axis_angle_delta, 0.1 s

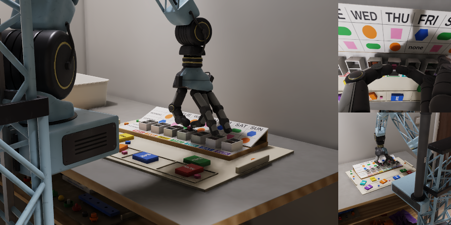R 610 11 856, -8 -4 -100, -9 -99 4, 6, tips 0 -17 158, 30 114 166, 0 12 160, -30 113 166. Camera -505 -773 1199, 77 60 -22, 61 -79 0

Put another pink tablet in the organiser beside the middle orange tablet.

position: 0.0 -0.1 -0.3; gripper: 0.2; thumb: 0.0 0.1 -0.1; index: 0.0 0.0 0.0; middle: 0.0 -0.2 -0.2; ring: 0.0 0.0 0.0
